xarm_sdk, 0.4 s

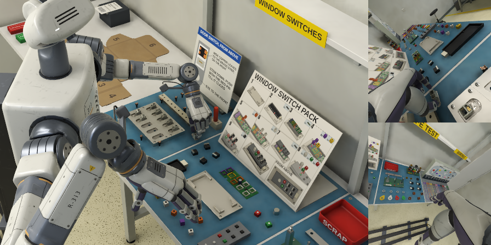R 349 -395 546, 0 0 -100, 100 0 0, 96, tips 15 -12 123, 21 106 124, 4 106 125, -13 107 122, -28 104 102. L 390 460 28, 2 -5 -100, -45 89 -6, 18, tips 15 -23 124, 15 -70 126, 6 -43 74, -10 -40 66, -21 -39 59. Base. Camera 423 -1174 1392, -4 78 -63, 100 5 0
right.set_servo_cartesian([349.1, -394.6, 545.6, 180.0, 0.0, 90.0])
right.set_gripper_position(850)
right.move_thumb(14.9, -12.0, 123.1)
right.move_index(21.1, 105.6, 124.2)
right.move_middle(3.9, 106.3, 125.3)
right.move_ring(-12.5, 106.7, 121.6)
right.move_little(-28.1, 104.4, 102.2)
left.set_servo_cartesian([389.9, 460.4, 27.8, -176.7, -0.4, -153.4])
left.set_gripper_position(160)
left.move_thumb(15.1, -23.5, 124.5)
left.move_index(14.8, -69.8, 125.7)
left.move_middle(6.4, -43.3, 73.9)
left.move_ring(-9.7, -40.0, 65.6)
left.move_little(-21.1, -39.3, 59.4)
base.move(0.0, 0.0, 0.0)

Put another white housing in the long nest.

right.set_servo_cartesian([349.5, -394.5, 545.5, 180.0, 0.0, 90.0])
left.set_servo_cartesian([389.9, 460.4, 21.9, -176.7, -0.4, -153.3])
left.set_gripper_position(165)
left.move_thumb(15.4, -23.3, 124.5)
left.move_index(14.7, -69.6, 125.7)
left.move_middle(6.3, -43.3, 73.9)
left.move_ring(-9.8, -40.0, 65.3)
left.move_little(-20.7, -39.3, 58.9)
base.move(-0.1, 0.1, 0.0)
